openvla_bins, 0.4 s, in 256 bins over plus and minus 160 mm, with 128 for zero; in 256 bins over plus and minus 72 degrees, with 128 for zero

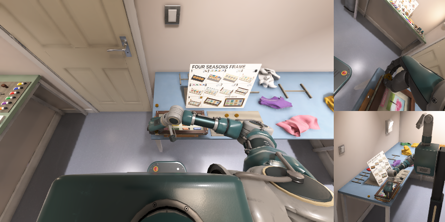R -63 126 679, 0 46 89, -100 4 -2, 15, tips 16 33 123, 24 61 124, 6 64 124, -10 40 59, -21 40 53. Base. Head 0 62. Camera 1493, 0 -47 -88

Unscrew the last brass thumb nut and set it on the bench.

129 126 129 129 90 57 0 127 126 129 128 129 129 128 127 128 128 129 127 128 129 127 128 128 128 128 128
